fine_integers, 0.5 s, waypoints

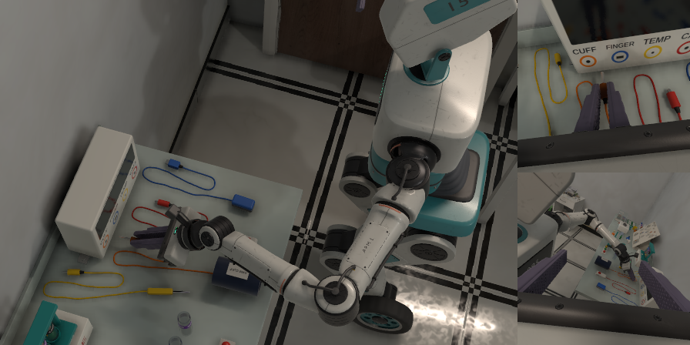R 309 -53 453, -8 94 -33, 95 17 26, 128. L 615 443 43, 76 0 -65, 0 -100 0, 13. Base. Camera 191 1084 1779, 10 -45 -88, -96 -27 3
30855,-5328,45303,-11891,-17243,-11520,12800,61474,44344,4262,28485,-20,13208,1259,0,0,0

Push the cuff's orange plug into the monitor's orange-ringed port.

30803,-5279,45321,-11882,-17252,-11519,12800,62876,46904,5264,28476,35,13409,0,-55,2,1
